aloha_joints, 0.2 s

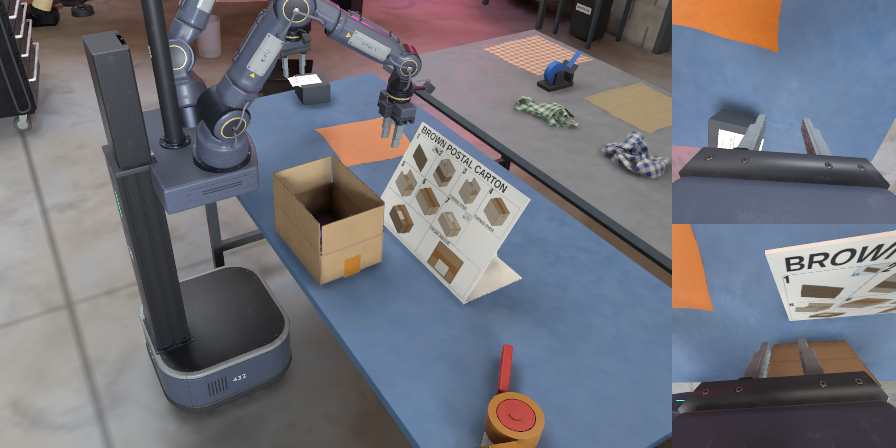R joints -4 30 -31 86 -1 66 -22, 466 -369 242, -8 7 -99, 0 -100 -7, 40. L joints -19 36 -33 99 -2 47 -96, 473 262 183, 0 0 -100, -100 -2 0, 51. Torso joints 590. Base. Camera -368 -1591 1083, 38 69 -61, 88 -47 1
[-0.331, 0.620, -0.571, 1.734, -0.039, 0.814, -1.671, 0.46, -0.077, 0.525, -0.547, 1.496, -0.023, 1.152, -0.379, 0.36, 0.590, 0.000, 0.000, 0.000]

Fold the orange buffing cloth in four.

[-0.334, 0.660, -0.553, 1.688, -0.029, 0.829, -1.658, 0.46, -0.143, 0.547, -0.572, 1.519, -0.002, 1.112, -0.196, 0.36, 0.590, 0.000, 0.000, 0.000]
